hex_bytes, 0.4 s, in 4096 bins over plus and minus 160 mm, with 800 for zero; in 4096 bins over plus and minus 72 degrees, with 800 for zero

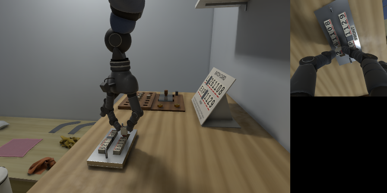R -69 251 557, 3 100 0, -82 3 57, 63, tips 0 -18 177, 15 17 178, -15 118 160. Base. Camera 1122, 0 27 96, 100 1 0

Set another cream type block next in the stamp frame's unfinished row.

80180687F800800800AF1800800800800800800800800800800800800
